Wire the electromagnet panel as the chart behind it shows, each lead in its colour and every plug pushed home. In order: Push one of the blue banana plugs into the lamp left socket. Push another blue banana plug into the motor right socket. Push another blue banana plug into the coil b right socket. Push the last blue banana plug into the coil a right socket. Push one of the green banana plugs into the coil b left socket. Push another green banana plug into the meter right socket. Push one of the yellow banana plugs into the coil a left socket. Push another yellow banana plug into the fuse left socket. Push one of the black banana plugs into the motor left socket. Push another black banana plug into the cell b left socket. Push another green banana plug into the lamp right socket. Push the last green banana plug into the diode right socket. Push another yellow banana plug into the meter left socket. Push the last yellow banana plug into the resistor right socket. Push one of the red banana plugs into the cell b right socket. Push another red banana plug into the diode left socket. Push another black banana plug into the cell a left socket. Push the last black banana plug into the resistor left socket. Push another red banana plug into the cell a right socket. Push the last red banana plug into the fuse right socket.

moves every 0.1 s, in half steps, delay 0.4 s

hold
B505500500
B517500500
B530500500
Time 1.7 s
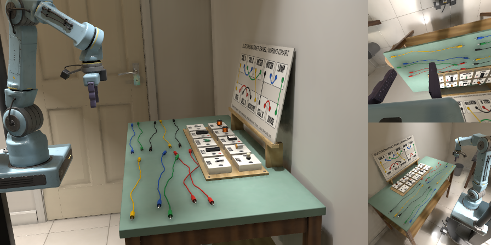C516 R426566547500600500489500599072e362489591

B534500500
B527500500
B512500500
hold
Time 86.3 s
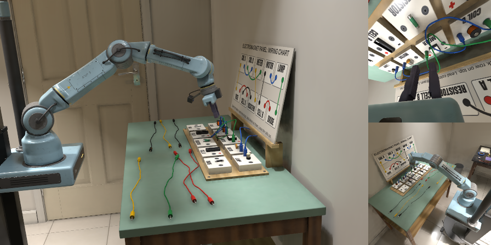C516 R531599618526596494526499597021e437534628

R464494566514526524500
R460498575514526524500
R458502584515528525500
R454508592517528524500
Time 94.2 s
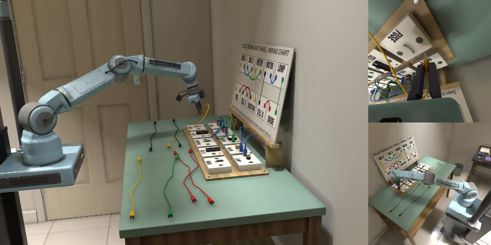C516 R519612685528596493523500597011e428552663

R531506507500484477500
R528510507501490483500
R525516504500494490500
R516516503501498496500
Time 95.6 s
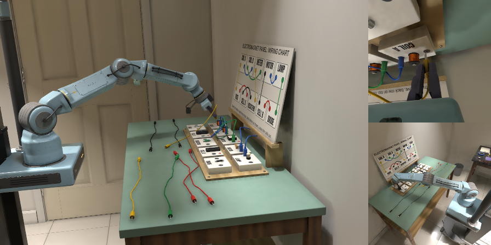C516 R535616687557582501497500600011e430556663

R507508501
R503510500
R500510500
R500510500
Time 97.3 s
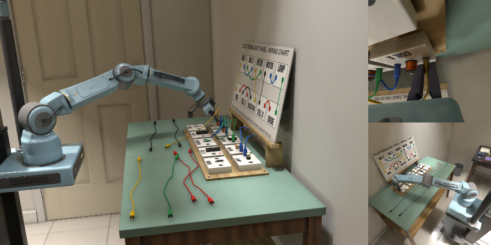C516 R537621688558581501497500600011e432561663

R500514500e502512501
R500504500
R500500500
hold
hold
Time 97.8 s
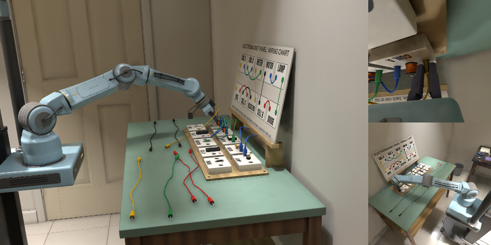C516 R537622688559581501497500600011e432562663

R500500500500500500510
R500500500500500500505
hold
hold
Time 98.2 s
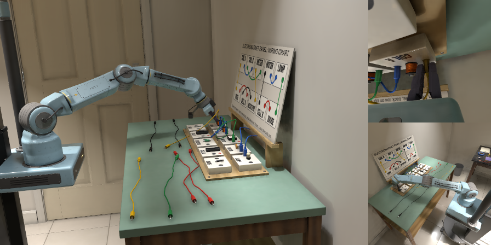C516 R537622688557582501497500600011e432562663

hold
hold
R489486501500500503500
R477470502501500506500
R466458501500500516500
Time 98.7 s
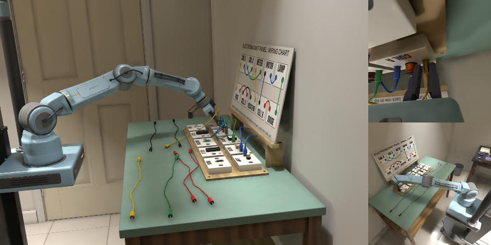C516 R537622688557582501497500600016e432562663

R460460499499500527500
R454458494498494532500
R448458491498488534505
R446464487498482534500
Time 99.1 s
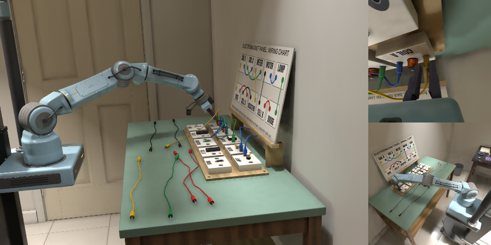C516 R534618688554584502497500600016e431559663

R449470484498478534500
R450474483496476533500
R451478481494476533500
R451482478492476532500
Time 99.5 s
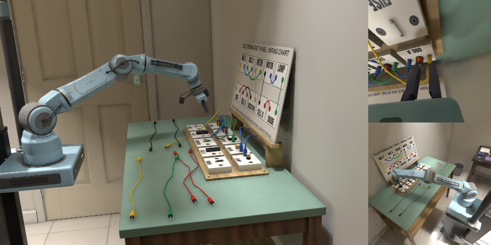C516 R525610687537593502493500600019e430551660

R455486474490478531500
R457492470490476531500
R458498466488476531500
R459502459488476531500
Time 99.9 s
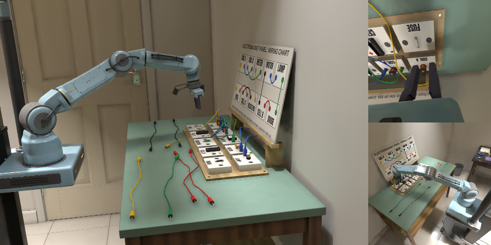C516 R514605683512599503477500597021e431546655

R457506458486476530500
R459512452485476529500
R460516447482476529500
R466520444482478529500
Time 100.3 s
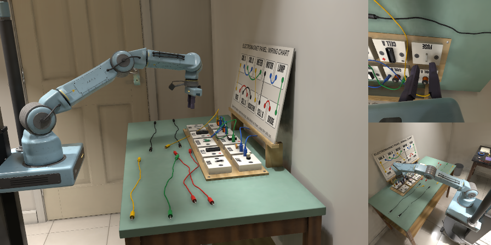C516 R503603676488599494458501591021e433546652

R467526442481478526500
R469532439480476525500
R469534436479476526500
R464538433477476525500e495508516
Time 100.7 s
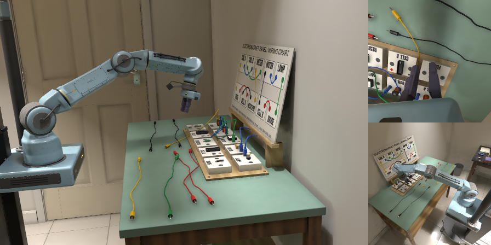C516 R495605665470593479443501582021e434546651

R457538429477476522500
R453538431476476520500
R453540431476476520500
R458538443476480517500
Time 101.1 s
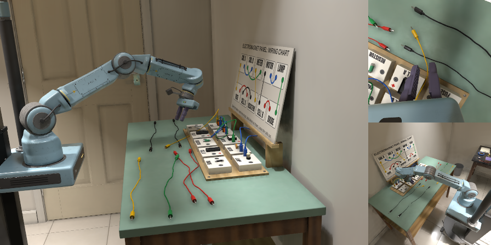C516 R488612652458581459430500572021e434548651

R468532456479482514500
R478530467485488509500
R483528476493494505500
R489520486
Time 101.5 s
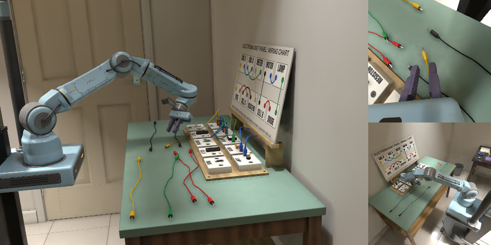C516 R479620637456566439419500559021e431547655

R495514493
hold
hold
hold
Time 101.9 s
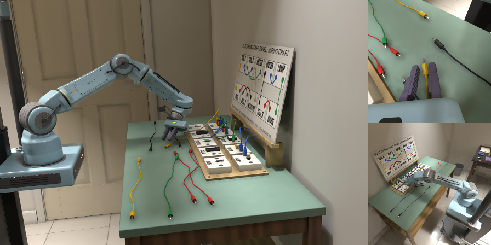C516 R474626630457557431415500553021e430549658

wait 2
R510506498498494499496
R517512495498488499500
R513516497
R504516501
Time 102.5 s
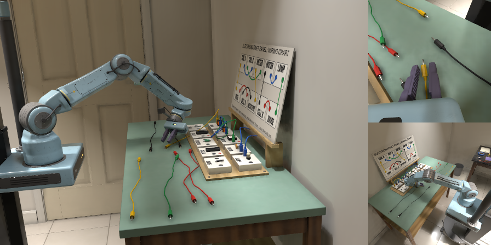C516 R474627630457558431415500553021e431550658

R503516500
R501514498
R501510498
R500508500
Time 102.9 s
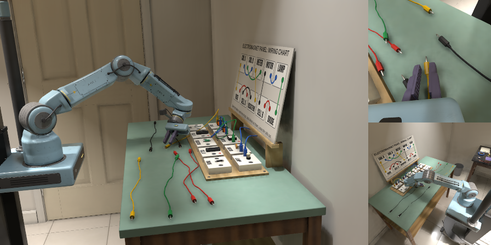C516 R476629629461557428412501548017e431552659

R500506500
R500504500500500500483
hold
hold
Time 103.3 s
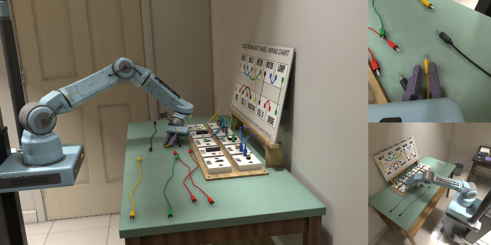C516 R476632629461557428412501548017e432554659

hold
hold
hold
hold
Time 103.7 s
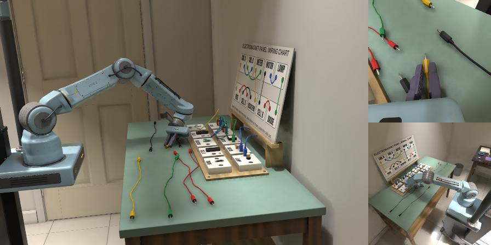C516 R477633629461557428412501548012e432554659

hold
R501494506504502498500
R503484513508506496500
R508476519515510491500
R512476523520514488500
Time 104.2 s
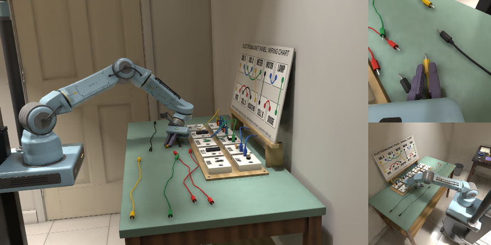C516 R477633629461557428412501548011e432554659

R516474531523518485500
R520474539524520483500
R524474547525520482500
R527474550525520479500
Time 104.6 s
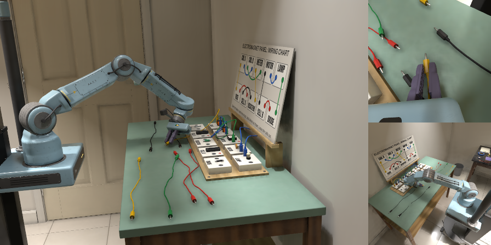C516 R478629632460565435415501553011e432551657

R528474551525520479500e492478491
R528476554523520478500
R529478557522520476500
R530478558522518476500
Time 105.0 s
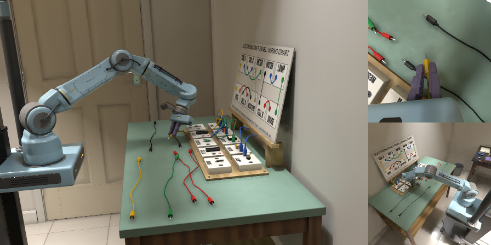C516 R482624641461580454424501565011e432544652

R532480556520520475500
R530480555520520475500
R528482554519520474500
R528484551517520473500
